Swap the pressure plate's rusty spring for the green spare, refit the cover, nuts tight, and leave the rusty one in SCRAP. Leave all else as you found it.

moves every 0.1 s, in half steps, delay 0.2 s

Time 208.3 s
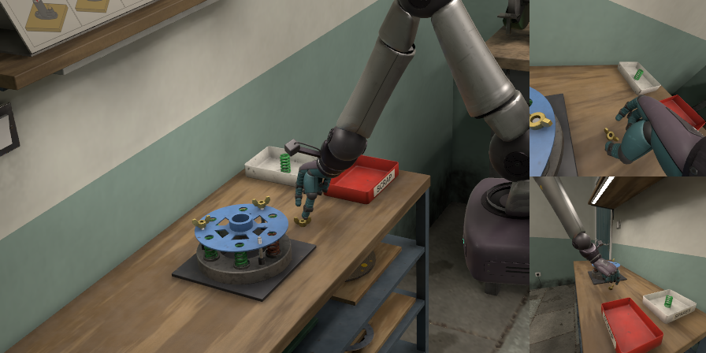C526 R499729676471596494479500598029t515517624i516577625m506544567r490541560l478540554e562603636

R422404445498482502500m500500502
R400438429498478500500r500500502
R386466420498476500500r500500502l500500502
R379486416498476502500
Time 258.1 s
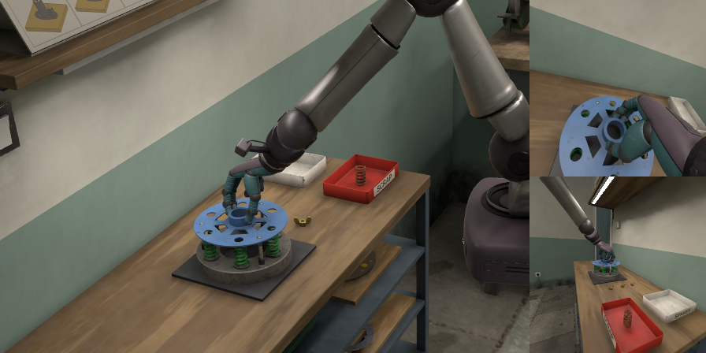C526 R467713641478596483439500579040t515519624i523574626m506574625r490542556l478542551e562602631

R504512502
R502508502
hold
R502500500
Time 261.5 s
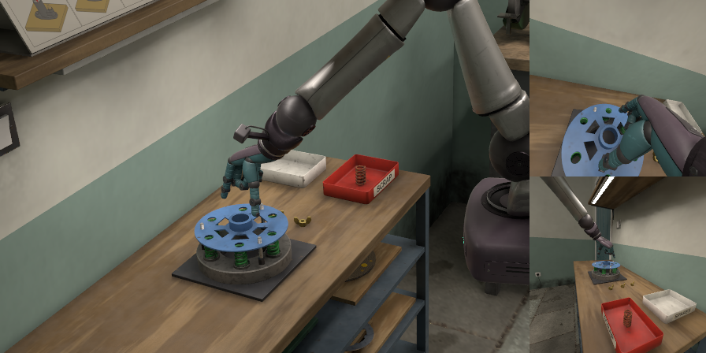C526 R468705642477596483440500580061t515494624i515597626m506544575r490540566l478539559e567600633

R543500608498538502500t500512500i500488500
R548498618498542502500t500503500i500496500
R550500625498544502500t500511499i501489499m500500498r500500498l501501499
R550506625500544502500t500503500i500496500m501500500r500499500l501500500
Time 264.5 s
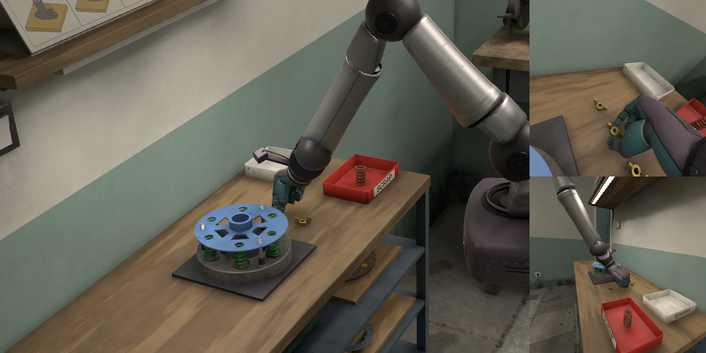C526 R484738686470595496489500599010t515529625i515564626m506543575r490540566l479539560e546614638

Rt500505500i501494500
Rt499503500i500496500
Rt500505498i500495498m500500499l500500499
Rt500510496i501491496m500500497r500500497l500500497
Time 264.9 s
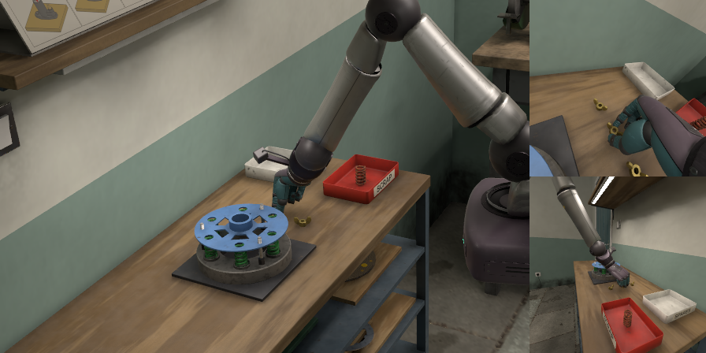C526 R484738686470595496489500599005t515532625i516560626m506543575r490540566l479539560e546614638

Rt501512496i502489496l501500497
Rt500507498i501494498m500500497r500500497
Rt501505499i501495499m500500497r500500497l501501497
R502498500m500500497
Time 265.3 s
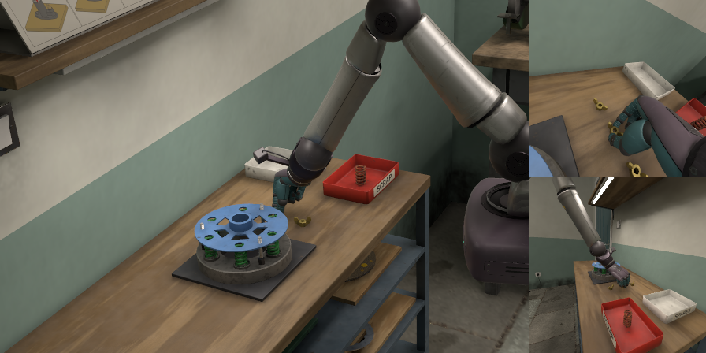C526 R484738686470595496489500599003t515533624i516559625m506544572r490540563l479539557e546614639

R502486500m500500497r500500497
R502470500m500500497r500501498l500501498
R502444498
R500418494500498500500
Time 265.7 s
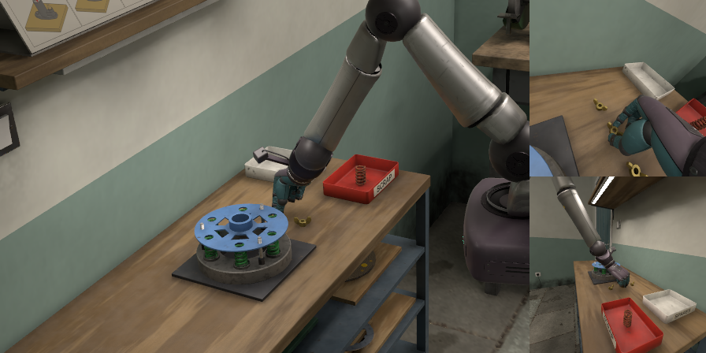C526 R484737686470595496488500599004t516532624i516559626m506544568r490540560l479540554e546614638

R499392486500496500500
R496374476500492500500
R492372453500484500500
R486384429500476500500
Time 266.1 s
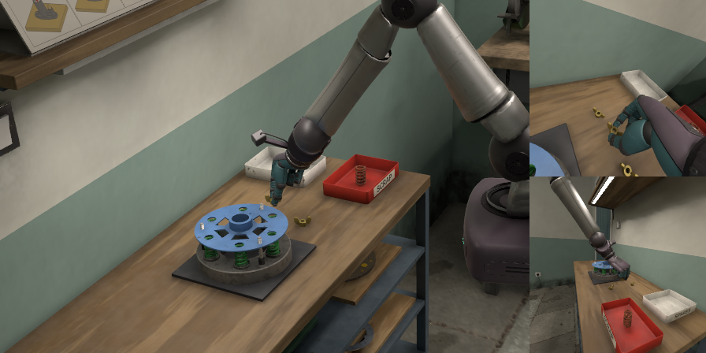C526 R484725685470595496488500599004t516532624i516559626m507544567r490541559l479541553e554608638

R480418400500468500500
R474452381500462500500
R475488386500464500500
R480512406498470500500
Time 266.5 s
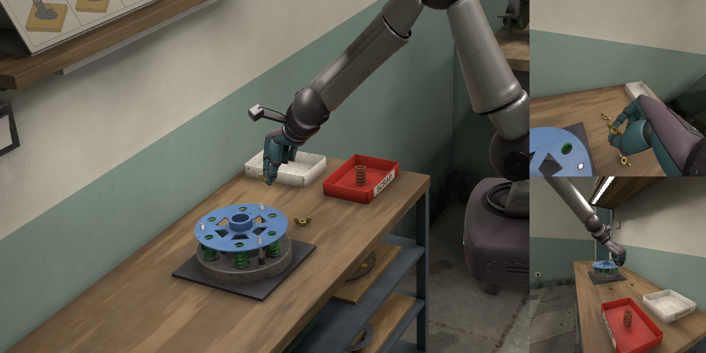C526 R482709674470595493476500597004t516532624i516559626m507544567r490541559l479541553e567600635

R489524441
R495524467
R499518486
R502510496500498500500
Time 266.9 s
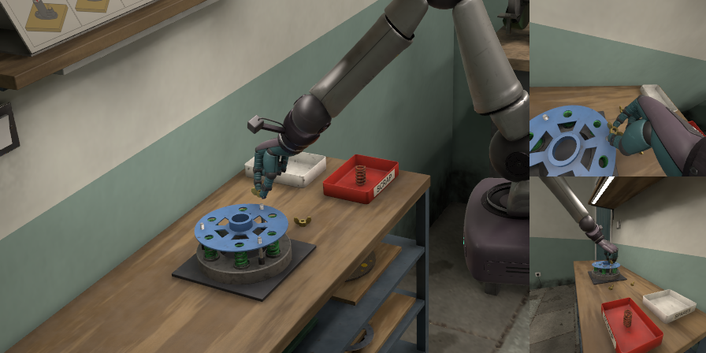C526 R478710660472595488462500592004t516532624i516559626m507544567r490541559l479541553e569599633

hold
hold
hold
hold
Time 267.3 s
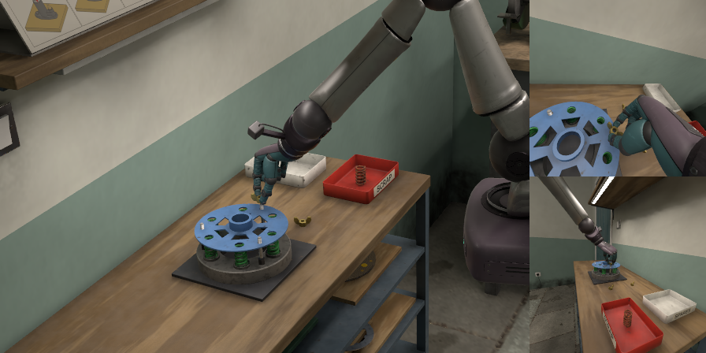C526 R478712659472595488461500592004t516532624i516559626m507544567r490541559l479541553e567600632

R502500500e497500492
R504502498
hold
R504504498
R502506500
R502510500
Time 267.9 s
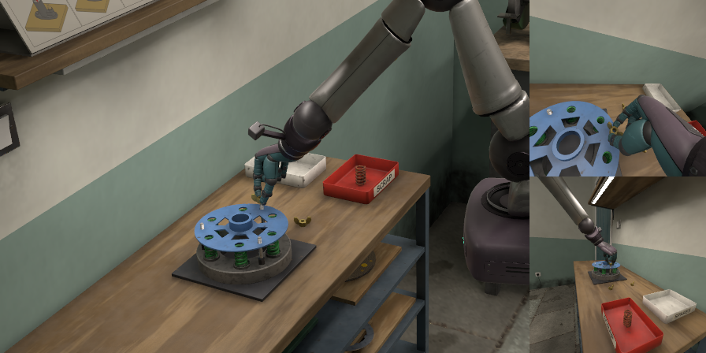C526 R478712659472595488461500592004t516532624i516559626m507544567r490541559l479541553e567600631

R502512500
R502514500
hold
hold
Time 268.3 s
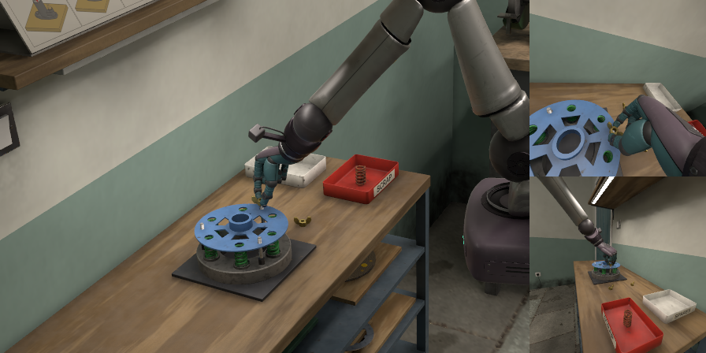C526 R478713659472595488461500592004t516532624i516559626m507544567r490541559l479541553e566600631

hold
hold
R502498500t500504499i500496499
R502496500t500501500i500499500
R502488500t500499500i500501500
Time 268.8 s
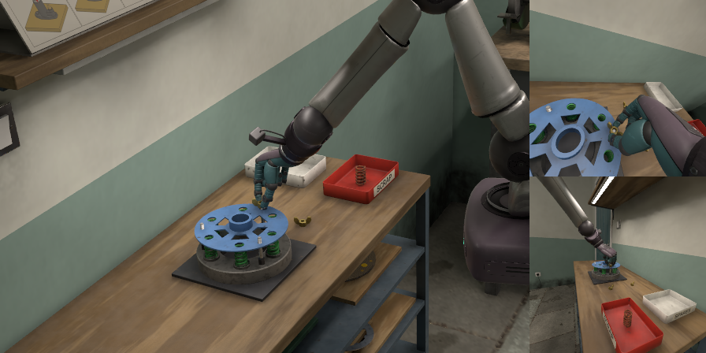C526 R478715659472595488461500592004t516532624i516559626m507544567r490541559l479541553e565601631

R502480500t500497500i500503500
R502466500t500495500i500505500
R501458506t500484500i500517500m500500502r500500502l500499502
R498460528500506502500t500487500m500500505r500499505
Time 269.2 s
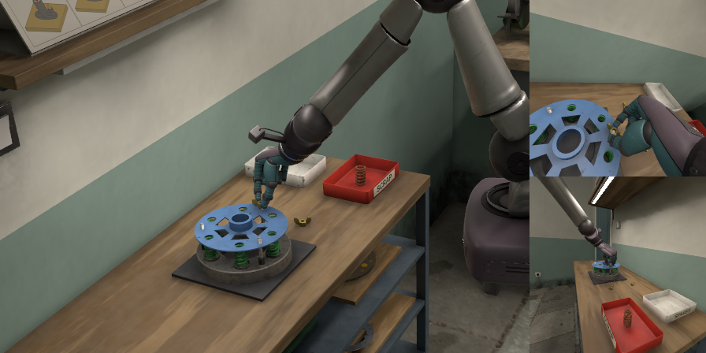C526 R478713658472595488461500592009t515529625i516562626m507544567r490541559l479541553e566600631

R491470557500514502500i499510499m500500505
R482482591500524502500m500500505r500500504l500500502
R476492616500532502500r500500502
R473506632500536502500r500500502l500500502
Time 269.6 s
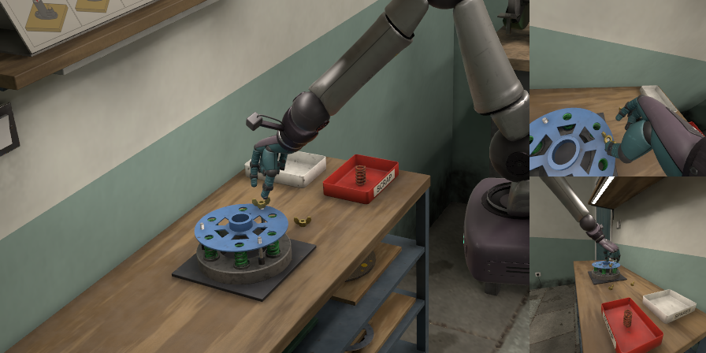C526 R477708663471595489464500593028t515517625i515577625m507544572r490540564l478540555e569599632

R475524634500536502500l500500502
R478554621500532502500
R482582601500526502500
R486600569500518502500l500500501e414562519
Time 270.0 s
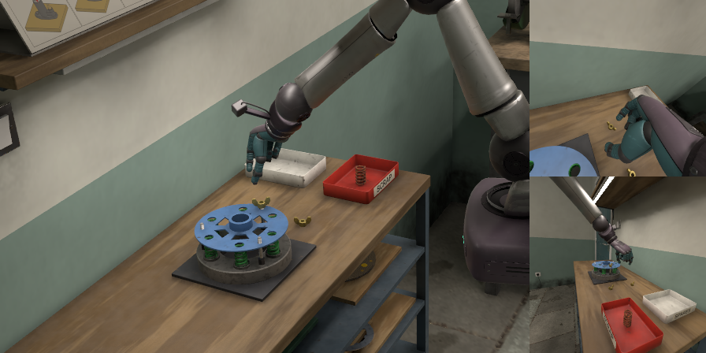C526 R473709682469595494481500598029t515516624i515577625m507544574r490540566l478540558e563603638

R492604544500512500500l501499501
R498588522
R501566508
R502538504
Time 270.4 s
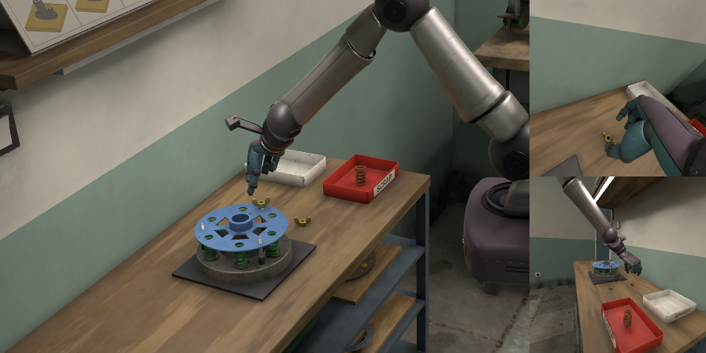C526 R471724693468595497491501600029t515516624i515577625m507544574r490540566l479539559e551612643

R502520500
hold
hold
hold
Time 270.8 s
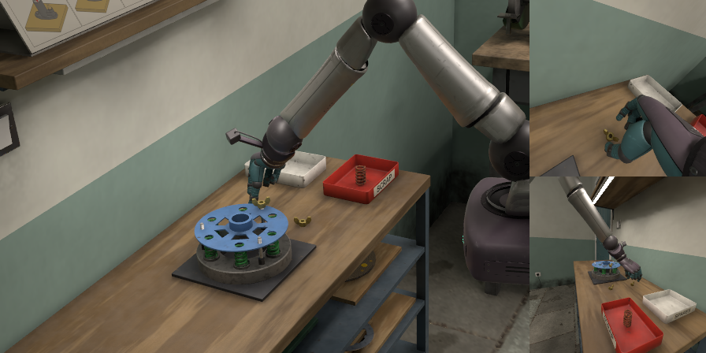C526 R471730694468595497492500600029t515516624i515577625m507544574r490540566l479539559e546616643

R502498500
R502500500t499505500i500495500
R502510500
R502520498t500505500i500495500
R502532498t500504500i500496500
